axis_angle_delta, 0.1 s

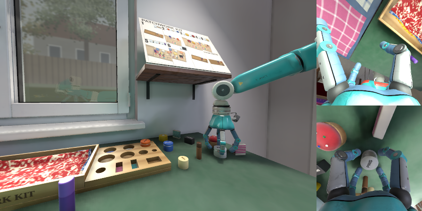R 334 -478 813, 0 -1 -100, -51 86 -1, 55, tips 0 -34 124, 35 0 123, 0 35 123, -35 0 123. L 441 250 969, 0 1 -100, 88 -47 0, 67, tips 0 40 124, 96 0 109, 0 -40 123, -96 0 109. Base. Head -36 2. Camera 152 -53 986, 81 -59 -4, -59 -81 0

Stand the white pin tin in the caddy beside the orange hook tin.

right position: 0.0 0.0 0.0; gripper: 4.6; thumb: 0.0 0.6 0.0; index: -0.5 0.0 0.0; middle: 0.0 -0.5 0.0; ring: 0.5 0.0 0.0
left position: 0.0 0.0 0.0; gripper: 6.6; thumb: 0.0 0.0 0.0; index: 0.0 0.0 0.0; middle: 0.0 0.0 0.0; ring: 0.0 0.0 0.0
base: 0.0 0.0 0.0
